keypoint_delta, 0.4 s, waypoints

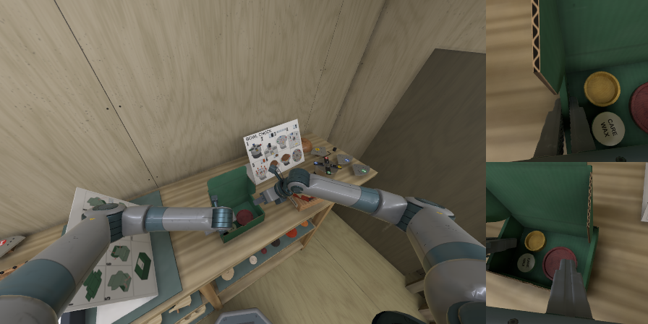R 63 638 430, -49 84 24, 76 27 59, 0. L -124 737 369, -21 91 37, 87 0 50, 9. Base. Camera 773, 0 67 74, 100 0 0

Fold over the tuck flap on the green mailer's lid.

R526421571511510391532527469 L500500500493500496508500505 B500500500
